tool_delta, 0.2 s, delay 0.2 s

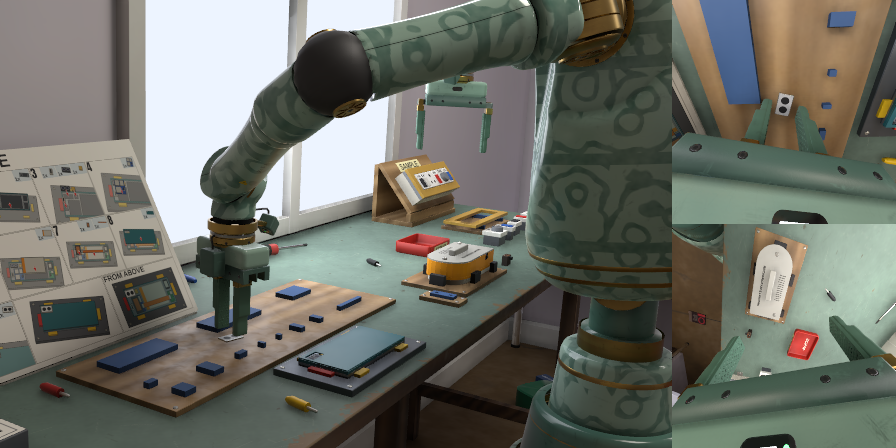R 230 158 1558, 0 100 0, -100 0 3, 110. L -133 383 1110, 0 100 0, 70 0 -71, 32. Camera 415, 1 20 98, 100 -5 0

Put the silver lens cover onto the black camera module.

R500500500 L500500512
